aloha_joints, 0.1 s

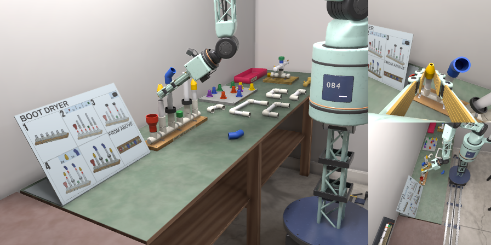R joints 38 54 129 35 -57 4, 561 -620 229, 23 -79 -57, -97 -26 -3, 29. Torso joints 345. Base. Camera 1804 311 650, -78 -53 -34, -54 84 -6
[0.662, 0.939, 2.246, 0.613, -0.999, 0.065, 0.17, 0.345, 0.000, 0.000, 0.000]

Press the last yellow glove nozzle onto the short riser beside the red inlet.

[0.647, 0.978, 2.239, 0.636, -1.081, 0.054, 0.00, 0.345, 0.000, 0.000, 0.000]
